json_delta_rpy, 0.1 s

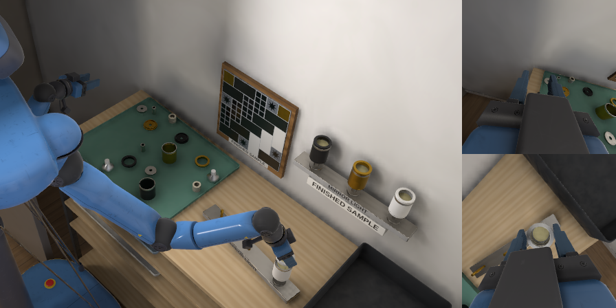R 482 -722 177, 37 -22 -90, -51 -86 0, 56. L 518 272 233, 94 12 -32, 12 -99 0, 42. Base. Camera -368 -1126 1573, 54 42 -73, 68 -73 8

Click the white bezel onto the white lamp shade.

{"right": {"position": {"x": 0.4, "y": 0.6, "z": -3.5}, "grip": 0.47}}
